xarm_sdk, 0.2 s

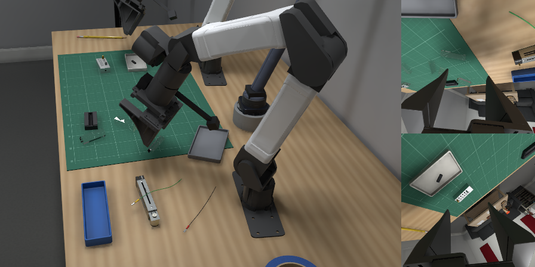R 316 -339 118, 55 27 -79, 13 90 40, 75. L 265 138 72, 40 -25 -88, 53 85 0, 75. Camera 314 953 660, -15 -80 -58, -99 14 6
right.set_servo_cartesian([316.4, -338.8, 117.7, 152.8, 27.7, 158.3])
right.set_gripper_position(850)
left.set_servo_cartesian([264.5, 138.3, 71.7, 179.9, 28.2, 147.8])
left.set_gripper_position(850)

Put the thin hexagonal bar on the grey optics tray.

left.set_servo_cartesian([251.6, 113.4, 58.7, 180.3, 26.8, 146.6])
